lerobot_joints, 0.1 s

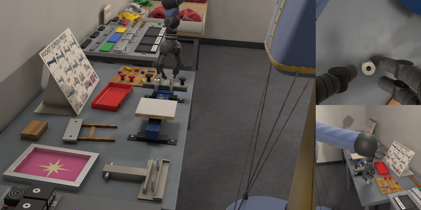R joints 88 53 -111 120 -63 -8 125, 595 -248 61, -2 15 -99, 87 49 6, 30, tips 0 -27 176, 15 26 178, -15 26 178. Torso joints 781. Base. Camera 474 1714 801, 8 -90 -42, -99 -11 5
{"j1.pos": 88.3, "j2.pos": 53.3, "j3.pos": -111.3, "j4.pos": 120.5, "j5.pos": -63.2, "j6.pos": -7.9, "j7.pos": 124.5, "grip.pos": 20, "thumb_x.pos": 0.0, "thumb_y.pos": -27.1, "thumb_z.pos": 176.3, "index_x.pos": 15.2, "index_y.pos": 25.7, "index_z.pos": 178.2, "middle_x.pos": -15.2, "middle_y.pos": 25.6, "middle_z.pos": 177.6, "t1.pos": 781.4, "forward.pos": 0.0, "left.pos": 0.0, "turn_left.pos": 0.0}

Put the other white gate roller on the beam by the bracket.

{"j1.pos": 89.3, "j2.pos": 48.7, "j3.pos": -113.0, "j4.pos": 120.7, "j5.pos": -68.0, "j6.pos": -11.6, "j7.pos": 121.4, "grip.pos": 20, "thumb_x.pos": 0.0, "thumb_y.pos": -26.4, "thumb_z.pos": 176.5, "index_x.pos": 15.2, "index_y.pos": 25.7, "index_z.pos": 177.8, "middle_x.pos": -15.2, "middle_y.pos": 25.1, "middle_z.pos": 178.4, "t1.pos": 781.4, "forward.pos": 0.1, "left.pos": -0.1, "turn_left.pos": 0.0}
